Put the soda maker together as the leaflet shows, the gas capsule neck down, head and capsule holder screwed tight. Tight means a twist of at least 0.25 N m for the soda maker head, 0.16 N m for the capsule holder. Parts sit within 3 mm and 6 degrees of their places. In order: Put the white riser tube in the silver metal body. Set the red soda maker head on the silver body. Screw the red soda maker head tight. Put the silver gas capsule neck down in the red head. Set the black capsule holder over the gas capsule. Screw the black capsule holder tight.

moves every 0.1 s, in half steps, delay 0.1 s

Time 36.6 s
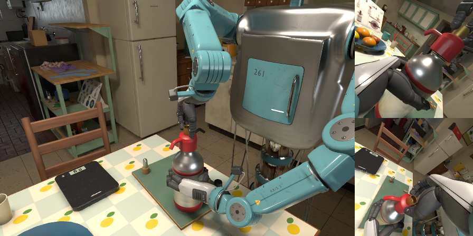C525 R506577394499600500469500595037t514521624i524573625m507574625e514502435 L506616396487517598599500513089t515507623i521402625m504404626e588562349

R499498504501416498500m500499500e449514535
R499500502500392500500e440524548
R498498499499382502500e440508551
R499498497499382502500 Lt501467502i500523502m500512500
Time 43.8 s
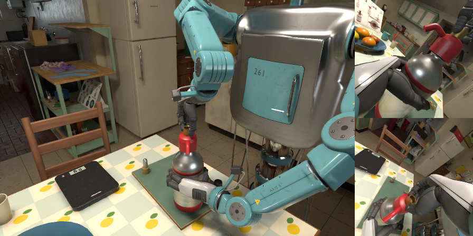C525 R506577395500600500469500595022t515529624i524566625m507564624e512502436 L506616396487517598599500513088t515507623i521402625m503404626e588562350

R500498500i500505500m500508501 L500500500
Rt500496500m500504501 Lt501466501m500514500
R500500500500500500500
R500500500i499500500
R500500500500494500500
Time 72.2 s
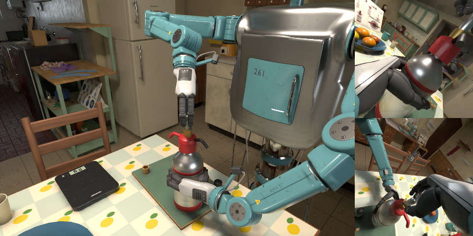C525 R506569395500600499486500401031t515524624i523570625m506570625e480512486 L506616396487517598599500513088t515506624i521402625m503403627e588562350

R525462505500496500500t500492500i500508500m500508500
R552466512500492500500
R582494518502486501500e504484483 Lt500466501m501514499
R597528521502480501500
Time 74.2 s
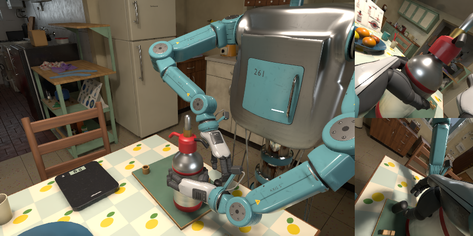C525 R531620401500600500529500404048t515516624i523578625m506578625e485542478 L506616396487517598599500513088t515506624i521402625m504403627e588562349

R498514499t501507500i500498500m500498500
R501530498499502502500t501502500i501500500m500500501
R501546498t500499500i500499500m500499500e512528494
R500552500m500499500e513528492
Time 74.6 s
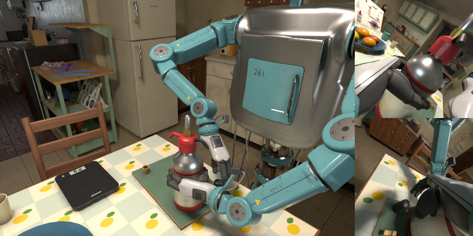C525 R531624401500600500528500404043t515520624i524577625m506578625e486544478 L506616396487517598599500513088t515506624i521402625m504404627e588562349

R500546500m500499500e512526496
R502536501e511524498
R500528500t500499500e508518498
R500520500e506514499
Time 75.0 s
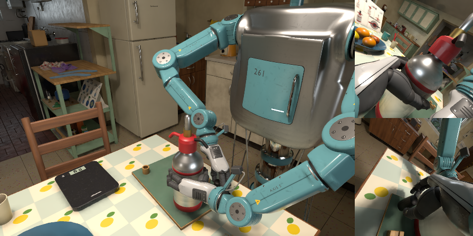C525 R531633401500600500528500404045t515518624i524577625m506577625e488550476 L506616396487517598599500513088t515506624i521402625m504403627e588562350

Re503506499
hold
hold
Rt500505500i500495500m500495500
Rt500511500i500489500m500489500
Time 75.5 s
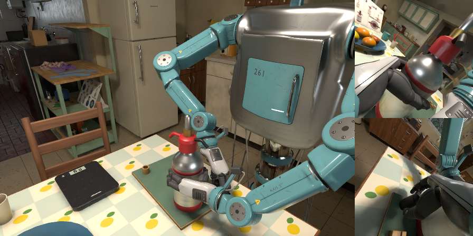C525 R531635401500600500528500404045t515517624i524577625m506577625e489551476 L506616396487517598599500513088t515506624i521402625m504404627e588562350

Rt500511500i500489500m500488500
Rt500502500i500499500m500499500
Rt501514497i499494499m500494498
Rt503528490i498488496m500488494
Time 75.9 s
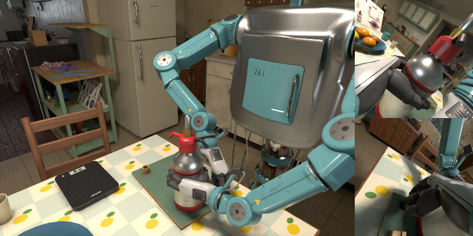C525 R531635401500600500528500404027t515525624i524568625m506567625e489551476 L506616396487517598599500513088t515506624i521402625m504404627e588562350

Rt504537484i498481494m499481492
Rt504534485i498481494
Rt504534485i498480493m499482493
hold
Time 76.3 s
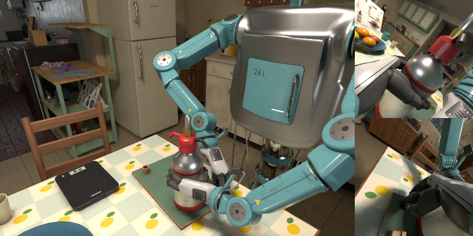C525 R531635401500600500528500404022t516530623i524568625m505566624e489551476 L506616396487517598599500513088t515506624i521402625m504404627e588562350

Rt503531487i498481494m500484494
Rt502529488i498483495m500486494
Rt502526490i498485496m500488495
R500498500t502522492i498487496m500490496
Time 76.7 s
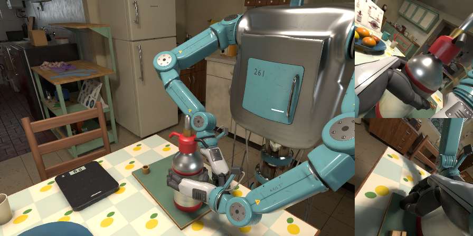C525 R531635401500600500528500404021t516529624i524567625m505565625e489551476 L506616396487517598599500513088t515506624i521402625m504404627e588562350

R500484500t501521493i498488497m500491497
R500466500t501519494i498489497
R498446499502496501500t501518494m501492497
R498430499502488501500t501517495i498490497
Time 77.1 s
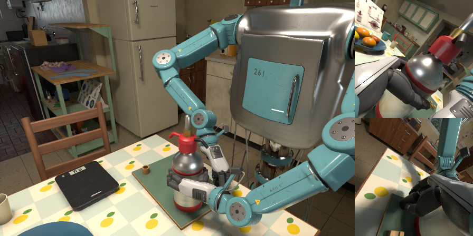C525 R531632401500600500528500404022t515529624i524567625m505566625e488549477 L506616396487517598599500513088t515506624i521402625m504404627e588562350

R497412501501470498500
R497400501501454498500t502519494
R497412498501456498500t502521493i499489497m499491496
R495434497500468500500t502522493e518372454
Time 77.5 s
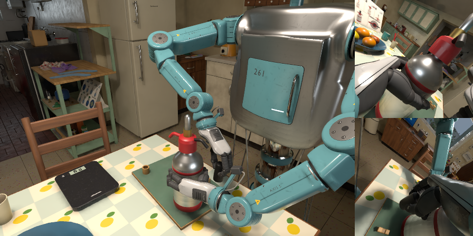C525 R531614401500600500547500411023t515528624i523567625m507566625e484528472 L505616396487517598599500513088t515506624i521402625m504404627e588562350

R492446497500476500500t502523492i498488497m499490496e513430482
R495448497500476500500t502524491i498488496
R498444499501470498500
R497420501503458499500
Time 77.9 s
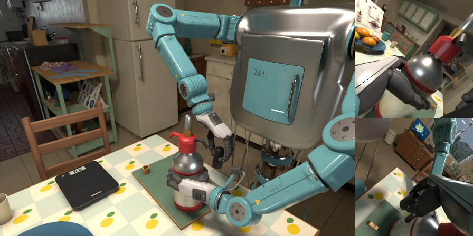C525 R529601400499600499564500423022t515529624i524567625m506565625e485511468 L506616396487517598599500513088t515506624i521402625m504403627e588562349

R494392498502444501500i498487496m500489496
R494376498500436500500t502524491
R492376497501434498500e508482481
R488376496501434498500e516470463
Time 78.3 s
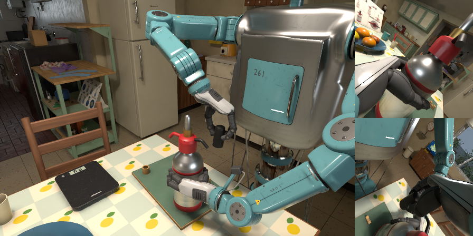C525 R529581400499600500587501452022t515529624i523567625m506566625e483514473 L506616396487517598599500513088t515506624i521402625m504404627e588562349

R479382492503432499500e523466453 Lt502465501
R449404486502430501500e531474434
R418428477502428501500t502523492e541484419
R403458474502436501500e547498418
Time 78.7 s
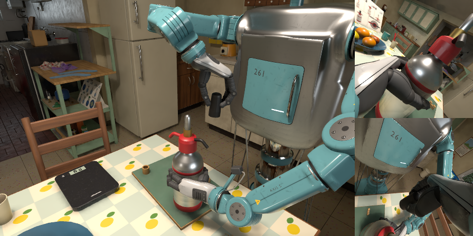C525 R523557399500600500600500499022t515529624i523567625m506566625e487508464 L506616396487517598599500513088t515506624i521402625m504403627e588562350

R409484476502448501500e553498417
R443514487502468501500e535506449
R477538494e514516480
R493552500t502522492i499488496m500490496e499520494
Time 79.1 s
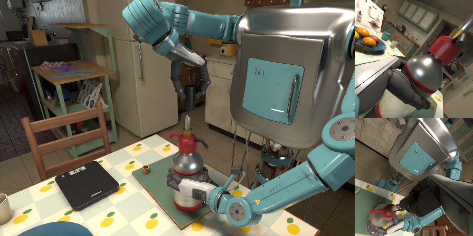C525 R506552394502600500593498536022t515529624i523567625m506566625e496508450 L506616396487517598599500513088t515506624i521402625m504404627e588562350

R497550501
R500542500501500503500
R500534500
R498520499
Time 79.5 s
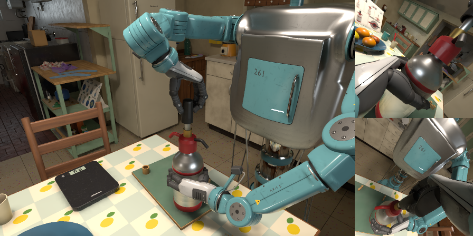C525 R506562394501600501593499537022t515529624i524567625m507566625e496512449 L506616396487517598599500513088t515506624i521402625m504404627e588562349

hold
hold
hold
R503502502
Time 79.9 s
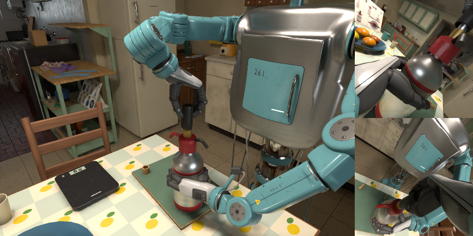C525 R505564394500600501593500537022t515529624i524567625m507566625e496514449 L506616396487517598599500513088t515506624i521402625m504404627e588562349

R504506505497500501500
R504514505
R501518503
R500518500
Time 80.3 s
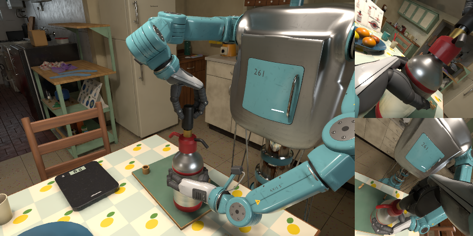C525 R506566395500600500593500537022t515529624i524567625m507566625e494514451 L506616396487517598599500513088t515506624i521402625m504404627e588562350

R498516499500504500500
R500510500500524500500
R500504500500550500500t503524492
R499504502500582500500t504526491i498488497m499490497e456490577
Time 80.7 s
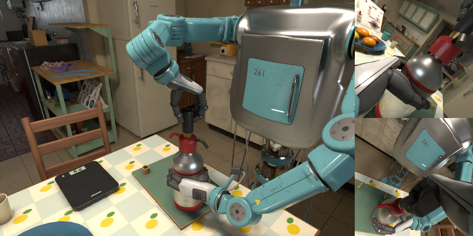C525 R506569395500600500595500531022t515528624i524566624m507565624e493516452 L506616396487517598599500513088t515506624i521402625m504404627e588562350

R500504500500608500500t504527490m499489496
R501504503500620500500e455478610
R501504503498620499500e469462600
R502504501498610499500
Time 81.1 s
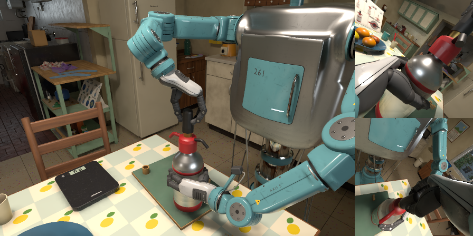C525 R506569395499600500592501462022t515528624i524566625m506565624e484513471 L506616396487517598599500513088t515506624i521402625m504404627e588562350

R502504501499600497500t504526491m500491497e502430553
R502504501498582496500t504525492i498489497
R502502501498556499500
R502502501500536500500t504523492i498490497m499492497
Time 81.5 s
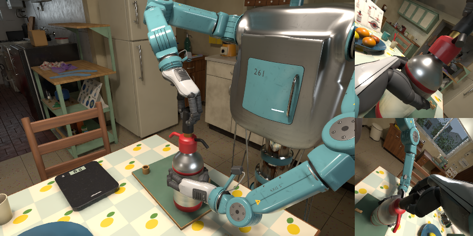C525 R506569395500600500544500410022t515528624i524565625m506565624e484499483 L506616396487517598599500513088t515506624i521402625m504404627e588562350

R503504499500528500500
R503504499500526500500t504522493e527446482
R503504499500526500500t504523492
R503504499501526498500t504524492e546434466
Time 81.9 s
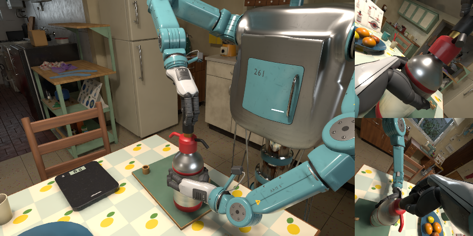C525 R506569395500600499520499402022t515528624i523566625m505565624e490485480 L506616396487517598599500513088t515506624i521402625m504404627e588562349

R503504499501526498500
R500504500502528501500e566432451
R502506501503532499500e541460470
R503506502503540499500e489512502
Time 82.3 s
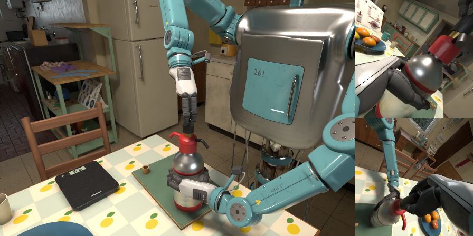C525 R506569395500600499504499400022t515528624i523566625m505565624e499475474 L506616396487517598599500513088t515506624i521402625m504404627e588562349

R500504500500550500500
R497504501498554499500
R499504497500556500500
R502504497500576500500e514504459
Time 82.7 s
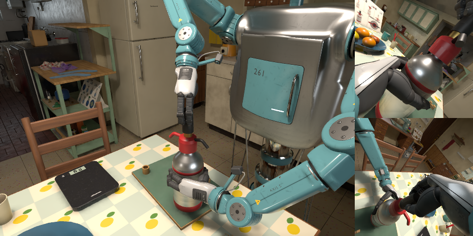C525 R506569395500600499471500404022t514528624i523566625m505565624e495478475 L506616396487517598599500513088t515506624i521402625m504404627e588562350

R502504497500602500500e512522438
R501504498500616500500e495560431
R500504500501622498500e501568421
R500504500501622498500
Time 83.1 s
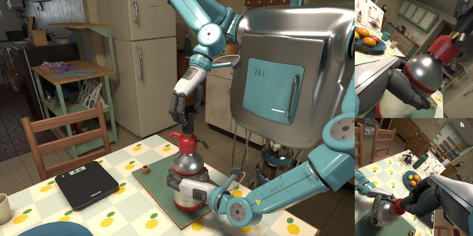C525 R506569395500600499418499443022t514528624i523566625m505565624e496484465 L506616396487517598599500513088t515506624i521402625m504404627e588562349

R503504499502622501500
R504504498502620501500
R501504498500620500500e517580437
R501504498498622499500e500618451
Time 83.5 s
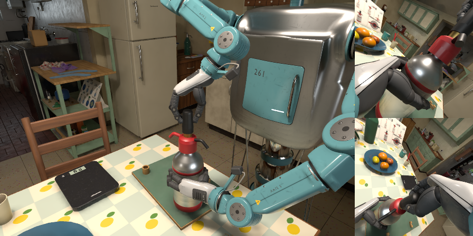C525 R506569395500600499404500527022t514528624i523566625m505565624e502493449 L506616396487517598599500513088t515506624i521402625m504404627e588562349

R499506502501620498500t504521493i499490497m501493498e511588459
R501506503504596498500t502509498i499496499m500497499e535506463
R503506499503566499500t500499500i499500500m499500500e559440468
R501504498500546500500t500499500i500501500m499501500e560434473
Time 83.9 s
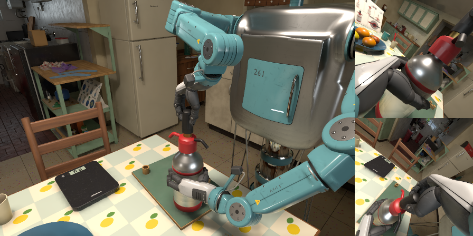C525 R506569395500600500453500588023t515528624i524566625m506565624e506506440 L506616396487517598599500513088t515506624i521402625m504404627e588562349

R498502499497528501500t500498500i500502500m500502500
Rt500498500i500502500m500502500
Rt500495500i500504500m500505500
Rt500492500i500507500m501508500 Lm500514498
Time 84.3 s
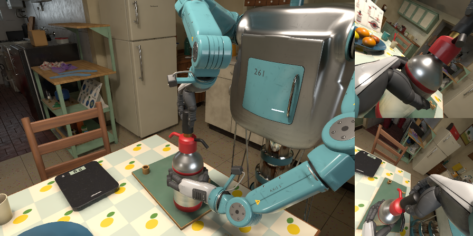C525 R506569395500600500473500596028t514526624i523569625m505568624e513498437 L506616396487517598599500513088t515506624i521402625m504404627e588562350

Rt501494500
Ri500502500m501503500
R500500500500486500500m501501501
R501500503501464498500e484500513
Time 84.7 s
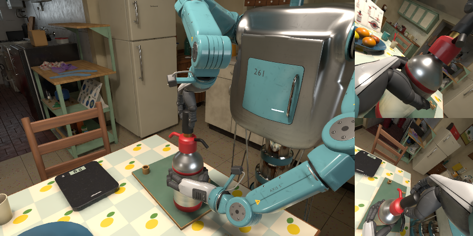C525 R506569395500600500473500596041t515519624i523575625m506575624e513498437 L506616396487517598599500513088t515506624i521402625m504403626e588562350

R499500504503434499500e463512525
R498500503500404500500e442526538
R498500499497388501500e439520550
R501498498497382501500i500501501
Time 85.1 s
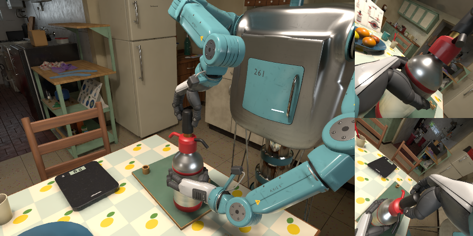C525 R506569395500600501433500574041t515519624i523574625m507575625e506500442 L506616396487517598599500513088t515506624i521402625m504403626e588562350

R501498498500382500500
R500496500500382500500
R499498502500382500500
R499498502500380500500
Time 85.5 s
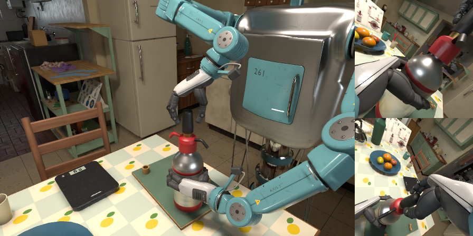C525 R506569395500600500400500497042t515519624i523575626m507575625e496498455 L506616396487517598599500513088t515506624i521402625m504403626e588562350

R500498500500380500500
R500500500499382497500e459508605
R499502502499390497500
R499500502498404499500
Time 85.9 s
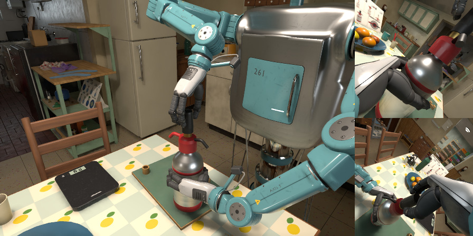C525 R506569395500600501438501422042t515519624i523575626m507575625e486498475 L506616396487517598599500513088t515506624i521402625m504403626e588562350

R497500501498414499500
R498500499501422498500
R497500498499428497500
R498500496498430499500e489546505
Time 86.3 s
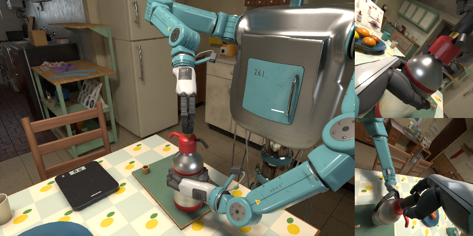C525 R506569395500600501499501400042t515519624i523575626m507575625e483501485 L506616396487517598599500513088t515506624i521402625m504403626e588562349

R498500499500426500500e486580500
R500502500500416500500e491604482
R499502502500408500500i500498500m500499500e501596460
R499502502500398500500t500506501i500492500m500493500
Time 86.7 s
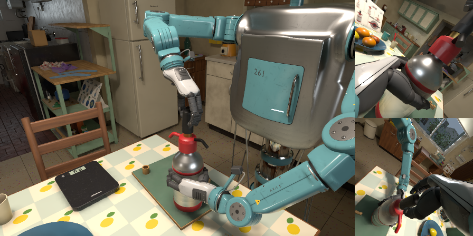C525 R506569395500600501551500414042t515519624i523575626m507575625e480516484 L506616396487517598599500513088t515506624i521402625m504403626e588562350

R500502500500388500500t500511501i500494500m500489500
R501500498499398502500t500510500i500493500m500495500
R501500498499420502500t500505500i500494500m500494500
R501500498501452503500t500509497i500495498m499496498
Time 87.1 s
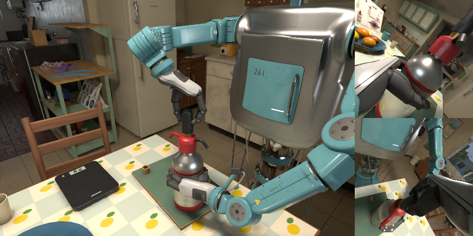C525 R506569395501600500596499472027t516526625i523569626m507567626e485525469 L506616396487517598599500513088t515506624i521402625m504403626e588562350

R501500498502480501500t500521493i499490497m499489496
Rt501530488i498487495m499487494
Rt501527490i498489497
Ri498489496m500486494
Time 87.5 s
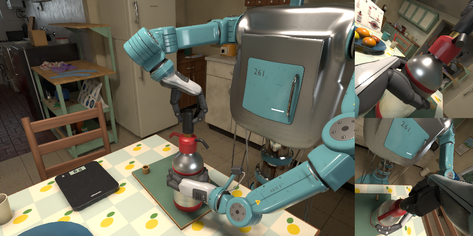C525 R506569395502600500600498493021t517529624i523564625m506566625e487525463 L506616396487517598599500513088t515506624i521402625m504403626e588562350

R501500498501508503500t500525491i499489497
R500500500501530503500t499524492i499490497m500487495e486492527
R500500500501556503500t499522493i499491498m499489496
R499502502499588502500t499514496i499496499m499493498
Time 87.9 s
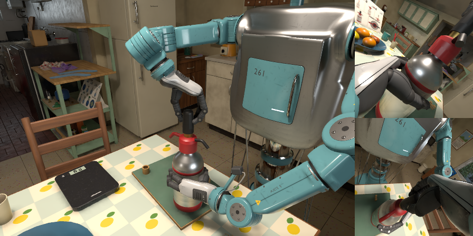C525 R506569395500600501598500479021t516528624i524564625m507566625e486525465 L506616396487517598599500513088t515506624i521402625m504403626e588562350

R500502500500606500500t499512497i499497499m500494498e472486593 Lt501466501i499527502m500514499
R500500500500604500500
R500500500498596499500t500513496m500493497e488454562
R500500500498590499500t501515496i499495499m499491497
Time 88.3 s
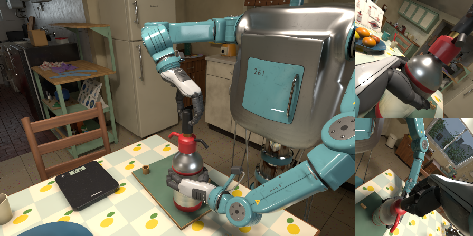C525 R506569395499600501560501420023t515527624i524564625m507566625e481521481 L505616396487517598599500513088t515506624i521402625m504403626e588562350

R500500500498584499500t501517495
R500500500498582499500t501519494i499493498m500489496e504456505
R500500500501584498500t501520494
R501500498501588498500
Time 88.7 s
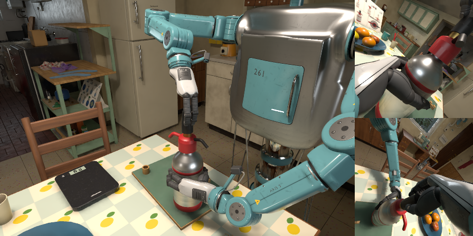C525 R506569395500600500502500400022t515528624i524564625m506567625e480511487 L505616396487517598599500513088t515506624i521402625m504403626e588562350

R501500498500594500500
R501500498500604500500e515486433
R501502498500614500500
R501502498500620500500t502518494
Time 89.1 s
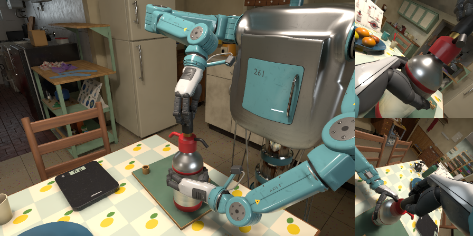C525 R506569395501600500437501423022t514528624i524564625m507567625e482508478 L506616397487517598599500513088t515506624i521402625m504403626e588562349

R501502498502622501500e546500391
R501502498503622499500e553494398 Le501502498
R503502499503620499500e561472408
R504502501503620499500e571458418
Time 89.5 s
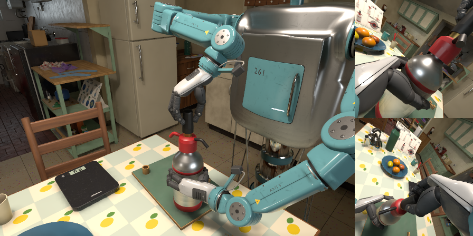C525 R506569395500600499400500499022t515528624i524564625m507567625e491507457 L506616396487517598599500513088t515506624i522402625m504403626e588562350

R503500499501620498500t503519494m499488496
R503500499501622498500e536544447
R502502501501616498500t502515496i499494499m499491497e532536457
R504502501503586499500t500505499i500498500m500497499e539484469
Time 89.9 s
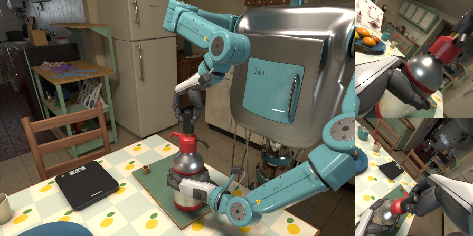C525 R506569395500600500435500576022t516528624i524564625m507567625e502507443 L506616396487517598599500513088t515506624i522402625m504404626e588562350

R507502500501556498500t499499500i500501500m500501500e550444474
R506502499499540497500t498499500m500502500e552440478
R499500497498526499500t499498500i499502500m500502500
R499500497498510499500t499498500i500502500m500502500e513488495
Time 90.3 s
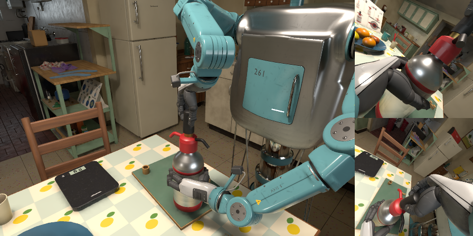C525 R506569395499600501471499596026t516526624i525566625m507568625e512500437 L506616396487517598599500513088t515506624i521402625m504403626e588562349

Rt499494500i500505500m500505500
Rt499493500i499508500m500506500
Ri499508500
Rt500497500i499504500
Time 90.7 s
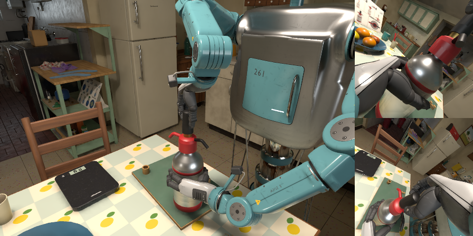C525 R506569395500600500473500596038t515520624i524573625m507574625e513498436 L506616396487517598599500513088t515506624i521402625m504403626e588562349

R500500500500496500500
R499500502500478500500i500499500e491498506
R496500502500454500500e475502519
R496500502498424499500e458508529
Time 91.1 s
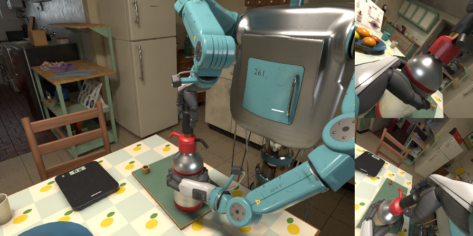C525 R506569395500600500462500593041t515519624i524575625m507575625e513498437 L506616396487517598599500513088t515506624i521402625m504403626e588562350

R499500502498400499500e442522542
R500498500497390501500
R498498499499390502500
R500498500499390502500
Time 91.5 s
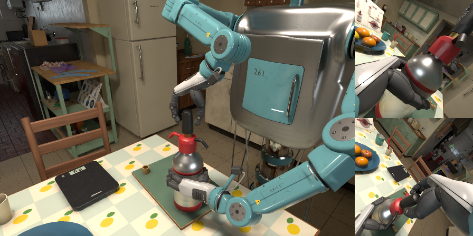C525 R506569395500600499411501545041t515519624i524575625m507575625e502500445 L505616396487517598599500513088t515506624i521402625m504403626e588562350

R500500500500390500500
R500498500500388500500
R500498500500388500500
R502500501500390500500e455502593
